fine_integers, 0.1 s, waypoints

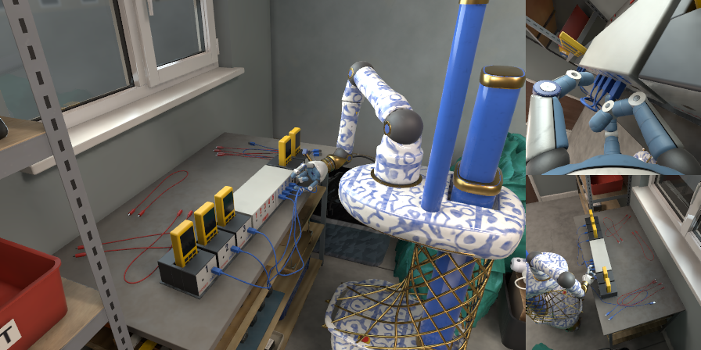R 419 5 813, 50 85 -19, 8 -26 -96, 37, tips 0 -39 143, -18 -10 95, -19 5 148. Base. Camera -62 1135 1501, 42 -78 -47, -89 -46 -4
41857,488,81294,-17634,2970,-5305,3731,0,-3930,14304,-1791,-996,9518,-1948,530,14751,0,0,0

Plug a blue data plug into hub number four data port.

41896,447,81279,-17639,2980,-5312,3491,0,-4009,14303,-1783,-989,9516,-362,1556,14471,-54,37,0
